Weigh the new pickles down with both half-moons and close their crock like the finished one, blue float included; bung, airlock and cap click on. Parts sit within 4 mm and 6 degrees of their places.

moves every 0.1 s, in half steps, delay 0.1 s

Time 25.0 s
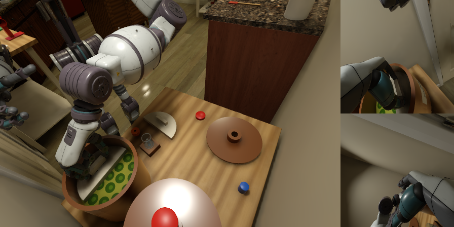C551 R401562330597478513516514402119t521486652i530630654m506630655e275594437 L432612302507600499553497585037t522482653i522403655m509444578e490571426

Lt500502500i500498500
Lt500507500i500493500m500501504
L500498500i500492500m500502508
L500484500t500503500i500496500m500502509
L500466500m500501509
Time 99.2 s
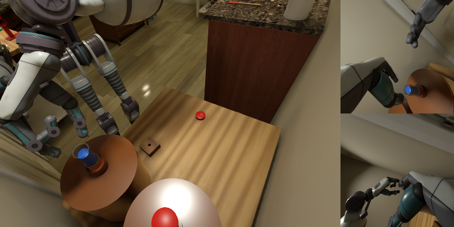C551 R401562330597478513516514402119t521486652i530630654m506630655e275594437 L439569296529591469573500568023t522473653i522411655m508446593e512532419

L508490507500498500500t499505500i499495500
L519482518500496500500t500509500i499492500
L540488539500494500500t500509500i499491500e529490542
L559504558500492500500t500507500e540498567
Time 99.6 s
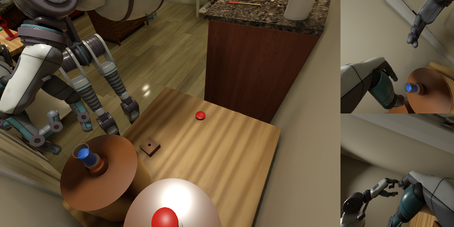C551 R401562330597478513516514402119t521486652i530630654m506630655e275594437 L442567299530591470572500570033t521479653i521405655m508446593e513531420

L571522569501492503500e543508585
L573536570501492503500
L571548569502492501500
L567558564500490500500
